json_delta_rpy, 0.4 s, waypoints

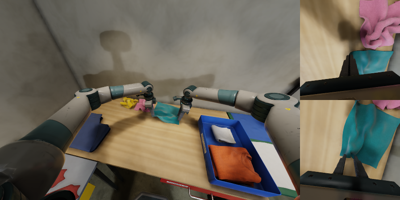R 696 -133 44, 2 9 -100, 100 0 2, 32. L 687 82 53, 0 -18 -98, 100 0 0, 3. Base. Camera 141 14 678, 75 12 -65, 16 -99 0

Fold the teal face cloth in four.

{"right": {"position": {"x": -14.3, "y": -0.5, "z": 19.9}, "rotation": {"roll": 0.3, "pitch": 1.5, "yaw": 0.1}, "grip": 0.27}, "left": {"position": {"x": -0.1, "y": 0.0, "z": 0.5}, "grip": 0.00}, "base": {"forward": 0.0, "left": 0.1, "turn_left": 0.0}}
